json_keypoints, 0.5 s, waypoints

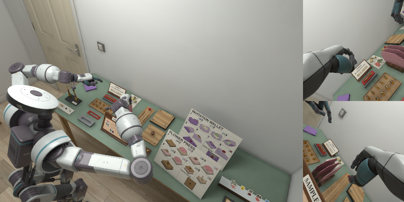R 663 -126 287, 33 4 -94, 75 60 28, 27, tips 21 34 153, 30 82 155, 6 82 155. L 600 235 294, 33 1 -94, -93 15 -32, 0, tips 45 -96 117, 40 -136 150, 8 -50 80. Base. Camera -2 -947 1466, 51 45 -73, 69 -72 4
{"right": {"points": [623.9, -131.2, 400.7, 645.3, -140.2, 280.6, 680.6, -112.0, 294.0], "thumb": [20.8, 34.2, 153.2], "index": [29.8, 81.7, 155.0], "middle": [6.0, 81.8, 154.6]}, "left": {"points": [560.7, 233.1, 407.7, 591.1, 236.2, 291.2, 609.7, 233.2, 297.7], "thumb": [44.5, -95.9, 117.1], "index": [40.1, -136.3, 149.6], "middle": [7.6, -49.6, 80.3]}, "base": [0.0, 0.0, 0.000]}

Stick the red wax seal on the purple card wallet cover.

{"right": {"points": [623.9, -130.6, 400.7, 635.1, -147.8, 276.8, 690.9, -103.3, 298.0], "thumb": [21.8, 2.6, 155.3], "index": [24.6, 113.6, 156.2], "middle": [7.0, 58.3, 121.1]}, "left": {"points": [560.7, 233.7, 407.5, 591.1, 236.8, 291.1, 609.8, 233.7, 297.6], "thumb": [44.5, -95.8, 117.1], "index": [40.0, -135.4, 149.7], "middle": [7.6, -48.9, 80.8]}, "base": [0.0, 0.2, 0.000]}
